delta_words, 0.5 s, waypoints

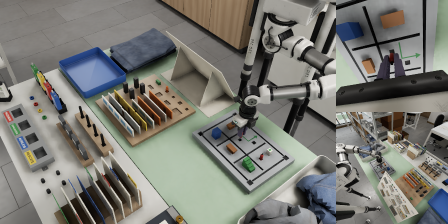R 325 1063 913, 0 100 0, 82 0 57, 11. Base. Camera 1138, 0 71 70, 100 0 0

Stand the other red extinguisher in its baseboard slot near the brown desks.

R right 1 down 22 tipaway 0 close 11
